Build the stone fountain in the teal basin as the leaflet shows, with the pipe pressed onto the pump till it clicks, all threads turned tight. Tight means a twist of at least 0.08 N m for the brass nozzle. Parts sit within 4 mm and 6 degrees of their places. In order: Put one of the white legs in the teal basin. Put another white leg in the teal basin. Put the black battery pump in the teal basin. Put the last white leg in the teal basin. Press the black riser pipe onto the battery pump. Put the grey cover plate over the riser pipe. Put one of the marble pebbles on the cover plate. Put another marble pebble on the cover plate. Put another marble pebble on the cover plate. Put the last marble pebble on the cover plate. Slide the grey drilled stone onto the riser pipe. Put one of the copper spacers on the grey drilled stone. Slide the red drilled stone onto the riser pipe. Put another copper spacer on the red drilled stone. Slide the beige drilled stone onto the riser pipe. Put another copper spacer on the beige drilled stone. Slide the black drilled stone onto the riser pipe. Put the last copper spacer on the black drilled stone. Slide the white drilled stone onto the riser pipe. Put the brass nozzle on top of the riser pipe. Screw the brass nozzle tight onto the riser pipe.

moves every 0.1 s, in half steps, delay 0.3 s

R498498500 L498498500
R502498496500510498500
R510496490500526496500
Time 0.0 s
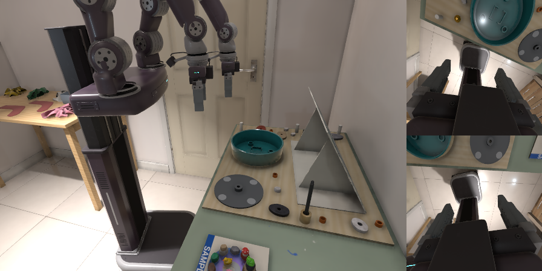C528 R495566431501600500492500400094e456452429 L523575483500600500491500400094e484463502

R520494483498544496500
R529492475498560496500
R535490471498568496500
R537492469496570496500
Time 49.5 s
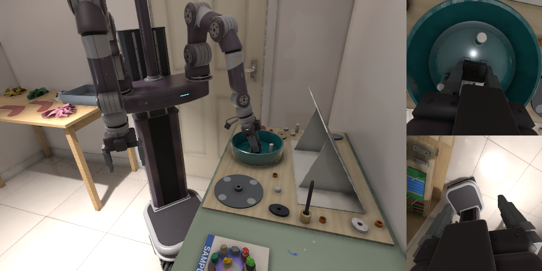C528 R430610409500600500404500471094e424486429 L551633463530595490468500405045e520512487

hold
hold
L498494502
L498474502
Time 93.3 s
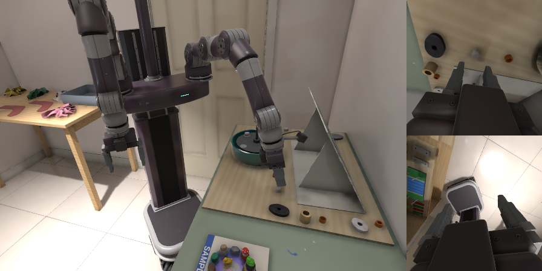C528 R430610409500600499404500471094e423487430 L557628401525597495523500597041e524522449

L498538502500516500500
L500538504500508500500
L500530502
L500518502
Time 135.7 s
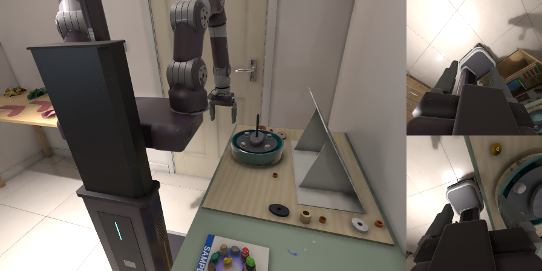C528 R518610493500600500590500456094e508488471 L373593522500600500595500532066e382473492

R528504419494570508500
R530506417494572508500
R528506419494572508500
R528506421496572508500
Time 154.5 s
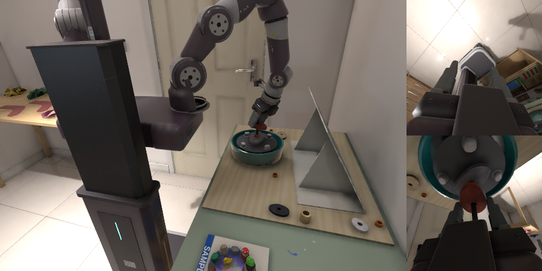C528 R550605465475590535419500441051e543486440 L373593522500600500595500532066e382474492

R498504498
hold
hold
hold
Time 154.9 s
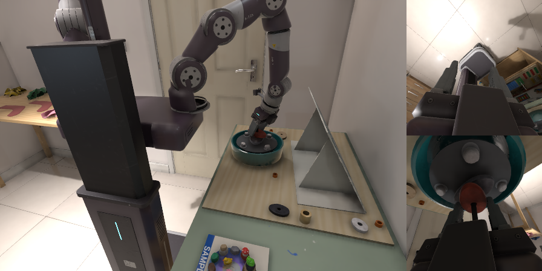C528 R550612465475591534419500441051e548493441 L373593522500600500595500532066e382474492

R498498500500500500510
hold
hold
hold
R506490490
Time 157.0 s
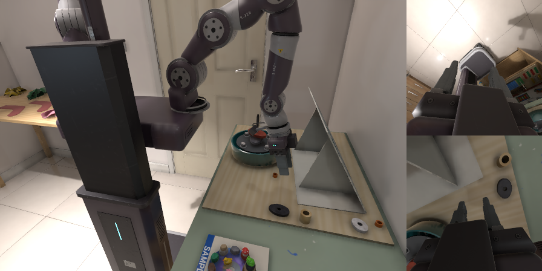C528 R563615396524596487450501413036e545490407 L373593522500600500595500532066e382474492

R540506435498488500500
R535504447498490498500
R533504451498492498500
R531504459500492498500
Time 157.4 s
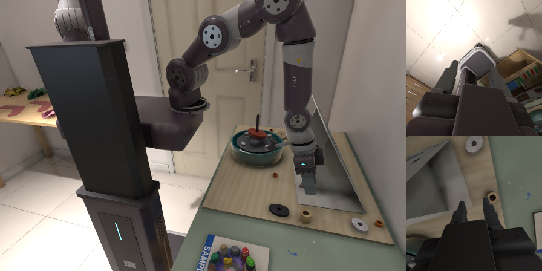C528 R575617377526596489461500408036e544495394 L373593521500600500595500532066e382474492

R531502467500494498500
R531502473500494500500
R531502475500494500500e506518490 Le500500500
R533500475500494500500
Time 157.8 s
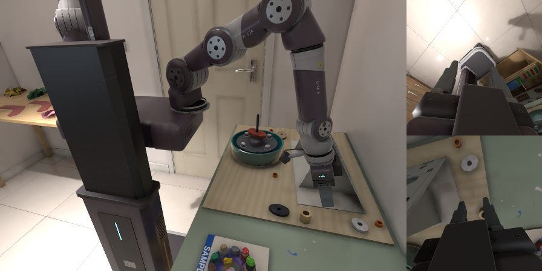C528 R582619368528596490467500406036e544499388 L373593521500600500595500532066e382474492

R535502473500494500500
R563506472498494498500
R589516480498492498500
R604518495498492496500
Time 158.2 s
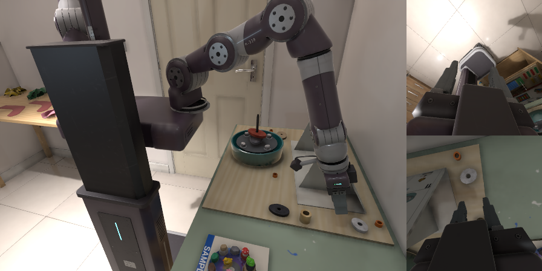C528 R589620362529595491471500404036e546504386 L373593522500600500595500532066e382474492

R602518509498494494500
R582514514498496494500
R560510511500498494500
R532504509500498496500
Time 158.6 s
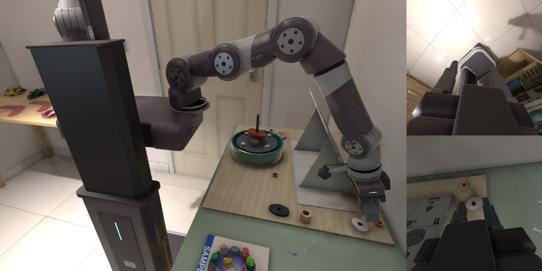C528 R608624358531595492476500403036e551515386 L373593521500600500595500532066e382474492

hold
hold
hold
hold
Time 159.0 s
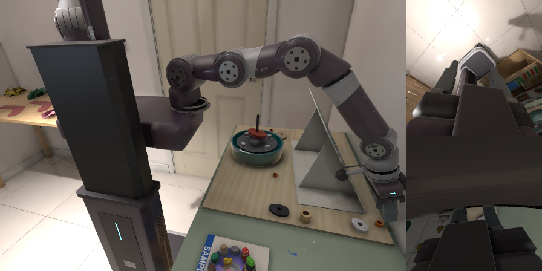C528 R619626360533594492478500402036e555524389 L373593521500600500595500532066e382474492

hold
hold
R498498504
hold
hold
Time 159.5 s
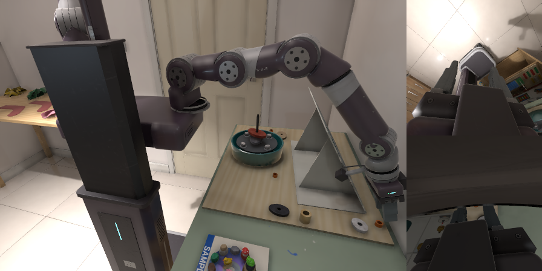C528 R619626360534594492478500402036e556524389 L373593521500600500595500532066e383474492

R500498500
hold
R500510500
R500530498
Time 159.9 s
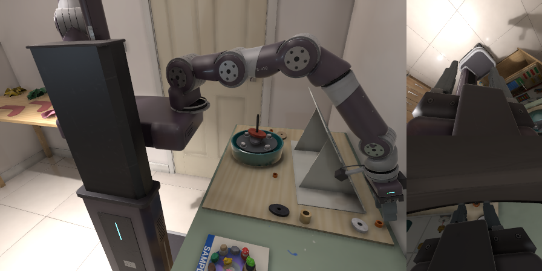C528 R619626361534594492478500402036e556524389 L373593521500600500595500532066e382474492

R500542498498500498500
R500540500
R500528500
R498512500
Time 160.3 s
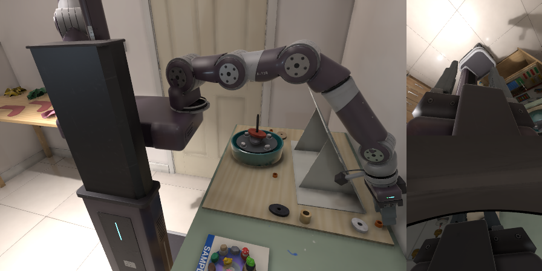C528 R619631360534594492478500402036e556528389 L373593521500600500595500532066e383474492

R498502500
hold
hold
R498498502500500500464
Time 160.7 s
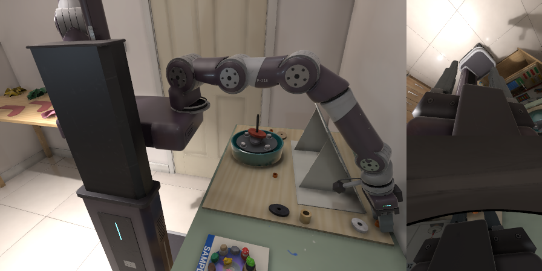C528 R619636360534594492478499402036e557533389 L373593521500600500595500532066e382474492

hold
hold
hold
R500496500
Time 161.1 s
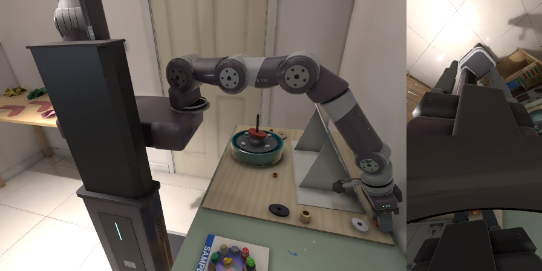C528 R619637360534594492478499402018e557534389 L373593521500600500595500532066e383474492

hold
hold
hold
R484482500
R466468495
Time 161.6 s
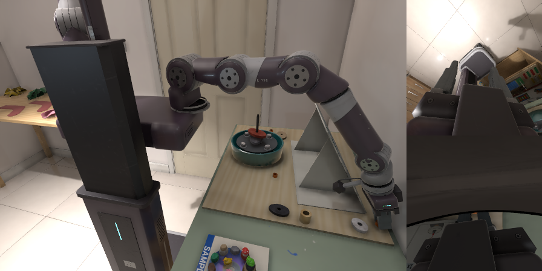C528 R620636360534594492478499402017e557534389 L373593521500600500595500532066e382474492

R438468490
R412474490
R398474495502502502500
R394474505502502504500
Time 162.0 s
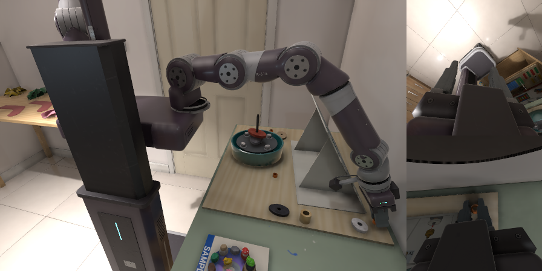C528 R615632359535593491478499402017e556528388 L373593522500600500595500532066e382474492

R397474525502502508500
R403472550502502512500
R414470570504502514500
R424472584504502516500
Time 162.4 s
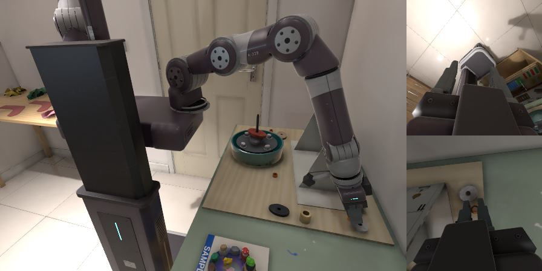C528 R594627359533594492477500403017e549514383 L373593521500600500595500532066e382474492

R430472590504502516500
R434472588506502516500
R434472588506502518500
R436472590506502518500
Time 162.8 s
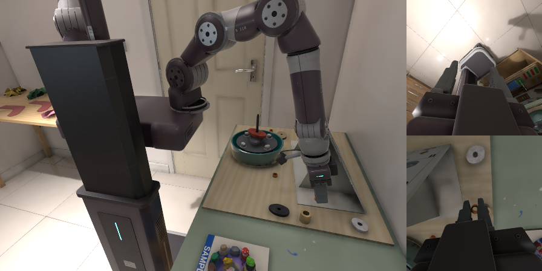C528 R577620374524597492475499403017e543501390 L373593521500600500595500532066e383474492

R436472590506502516500
R438470590506502514500
R446470593506502510500
R456468595504502506500
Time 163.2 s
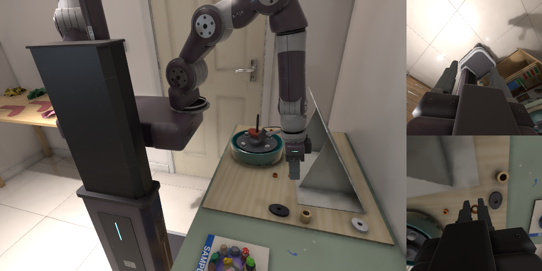C528 R564614393512599495473499404017e541491401 L373593522500600500595500532066e383474492

R466464597502504500500
R478462597500504494500
R490462598498502490500
R500458600498502486500e442472573
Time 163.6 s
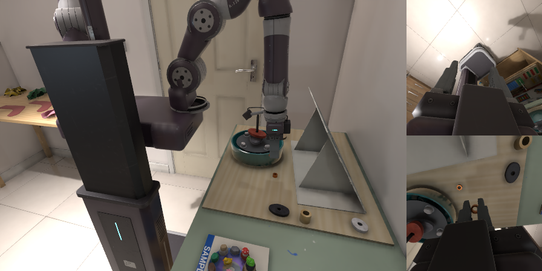C528 R554607413507600497472499404017e538482415 L373593522500600500595500532066e383474492

R506458598498502482500e444474565
R510458596496502480500e447476559
R510458592496504482500e453482551
R510460590496504482500
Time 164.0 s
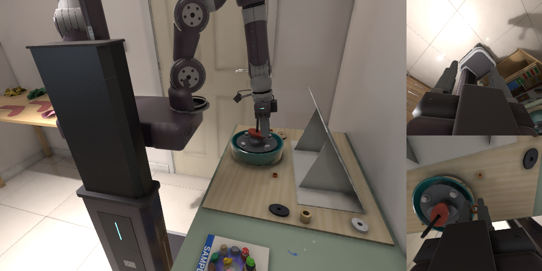C528 R553597435516598494469499405017e525476432 L373593522500600500595500532066e383474491

R508468574496502486500
R505476554498500490500
R503486528500500494500
R502494508
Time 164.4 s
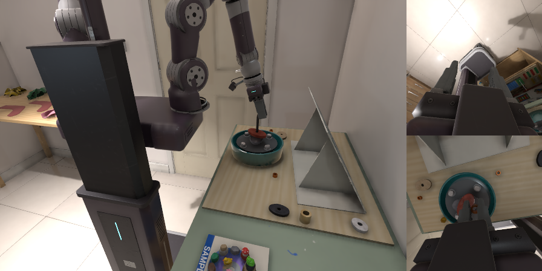C528 R555589454530595489467500406017e514472444 L373593522500600500595500532066e383474491

hold
hold
hold
hold
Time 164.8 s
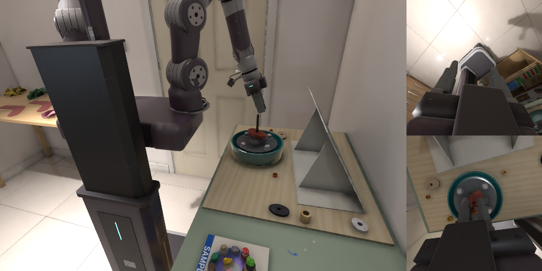C528 R555587459533594489466500406017e512471447 L373593522500600500595500532066e383474491

hold
R502500496
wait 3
R494504510
R488510520
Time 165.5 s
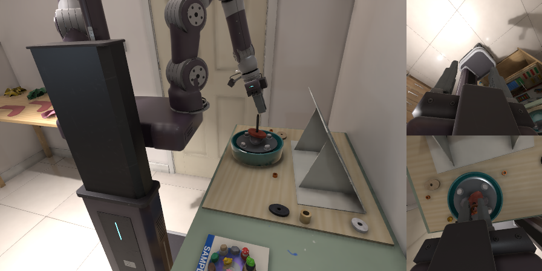C528 R556587459533594489466500406017e512471447 L373593522500600500595500532066e383474491

R490514516
R496518506
R500518500
R500518498
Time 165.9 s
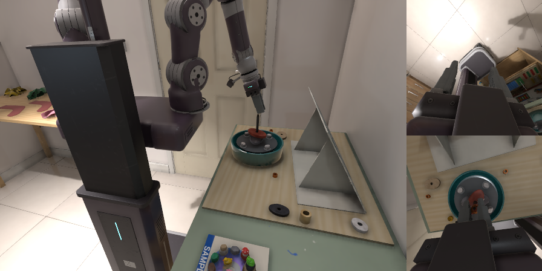C528 R554588461533594488466500406017e512472449 L373593522500600500595500532066e383474491

R500524498
R500534498
R498548498
R498556500
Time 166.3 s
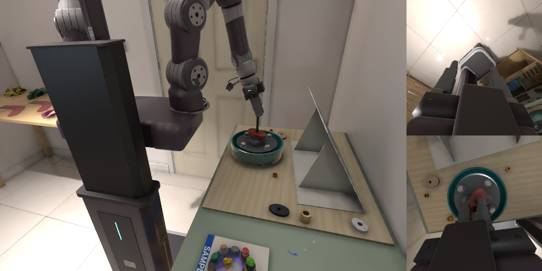C528 R554592462533594489466500406017e513475451 L373593522500600500595500532066e383474491

R498554500
R500544498
R500528498
R498514498
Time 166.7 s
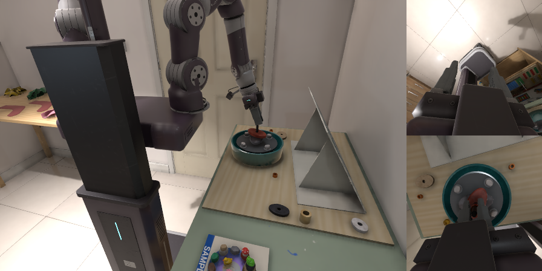C528 R554603463533594488466500406017e517484453 L373593522500600500595500532066e383474491

hold
hold
hold
R500500498500500500512
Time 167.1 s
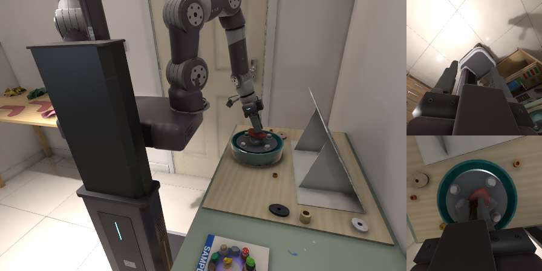C528 R554610463533594489466500406017e518491454 L373593522500600500595500532066e383474491

hold
R500494498
R500474500500498502500
R500450500500494502540
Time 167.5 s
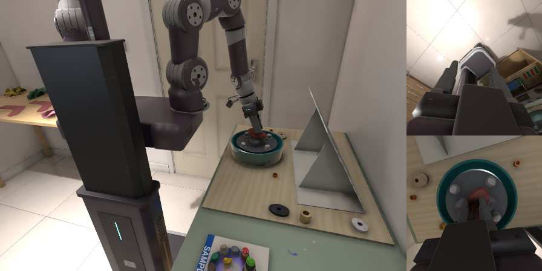C528 R554610463533594489466501406029e518491454 L373593522500600500595500532066e383474491

R500424500502486502540
R504412504502476504512
R519436520500458508500
R535470537500444512500
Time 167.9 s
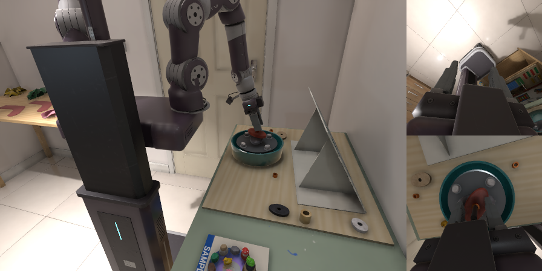C528 R554605463533594490468500405059e517486453 L373593522500600500595500532066e383474491

R543500541500444512500
R541518537500452510500
R537524535498456508500
R535526533498458506500
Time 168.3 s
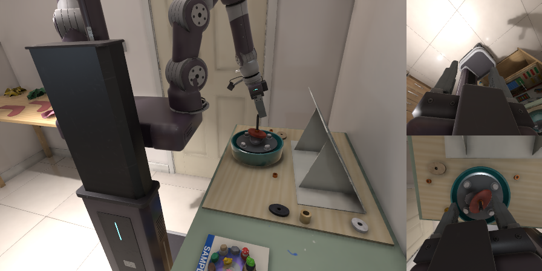C528 R557591467529596499497500400071e518473451 L372593522500600500595500532066e383474491

R537532535498456506500
R539534535498454508500
R547544543496446508500
R553554551494436508500
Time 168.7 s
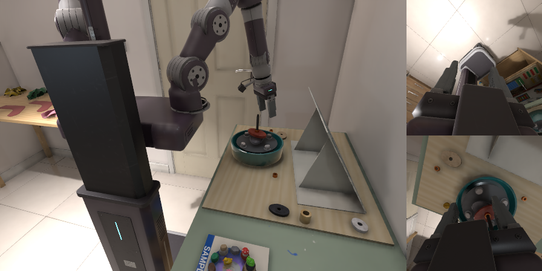C528 R566596475521598506531499405071e529477456 L373593522500600500595500532066e383474491

R557560553492432510500
R557562553492432508500
R555564549492434506500
R551564545492436504500
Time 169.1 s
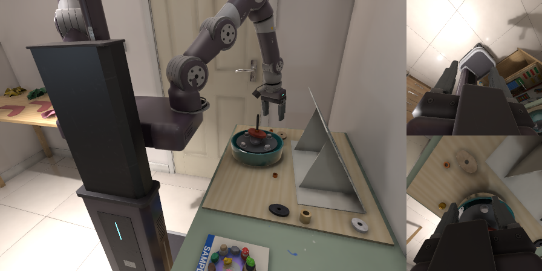C528 R576606485511599508567499426071e540490461 L373593522500600500595500532066e383474491

R539558535492448502500
R525548521494466498500
R512528508498482498500
hold
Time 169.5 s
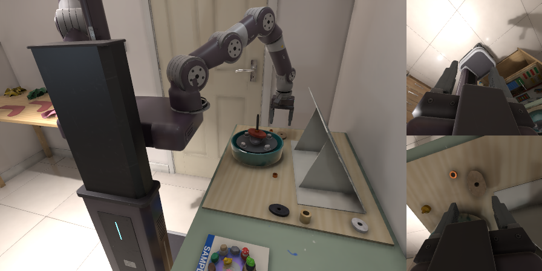C528 R588620496501600503594500467071e549511469 L373593522500600500595500532066e383474491

R500500498
R500498498500500498500
hold
R498498500
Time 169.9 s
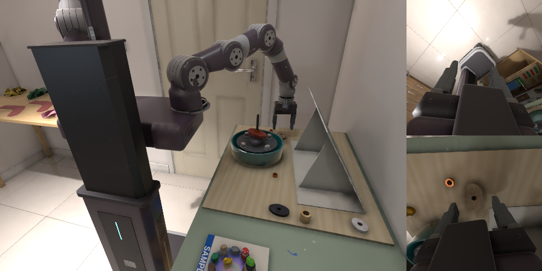C528 R592627499500600500599500483071e551521471 L373593522500600500595500532066e383474491

R498514498500506500500
R498536498500512500500
R498544498500510500500
R498540498
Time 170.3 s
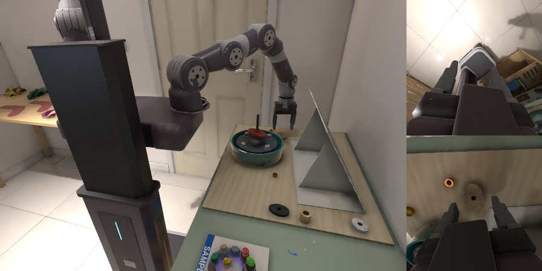C528 R592628499501600500599499483071e551521471 L373593522500600500595500532066e383474491

R498524498
R498510498
hold
hold
